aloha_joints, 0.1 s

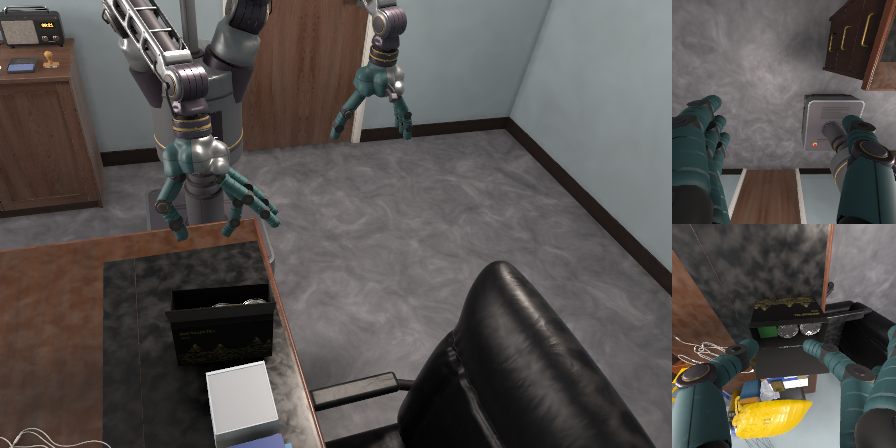R joints -9 49 5 72 -34 48 -52, 922 -69 1093, 32 2 -95, 15 99 7, 78, tips 0 -60 232, 37 164 206, 0 46 235, -37 164 206. L joints 0 18 -29 106 -12 50 70, 558 499 1095, 0 -1 -100, 0 -100 1, 202, tips 0 120 232, 37 -117 235, 0 -117 235, -37 -117 235. Torso joints 143. Camera 1884 -137 1975, -69 29 -66, 30 95 10
[-0.006, 0.308, -0.506, 1.844, -0.208, 0.878, 1.220, 1.00, 0.000, 0.120, 0.232, 0.037, -0.117, 0.235, 0.000, -0.117, 0.235, -0.037, -0.117, 0.235, -0.158, 0.855, 0.080, 1.258, -0.596, 0.838, -0.905, 0.39, 0.000, -0.060, 0.232, 0.037, 0.164, 0.206, 0.000, 0.046, 0.235, -0.037, 0.164, 0.206, 0.143]

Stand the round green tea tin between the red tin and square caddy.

done
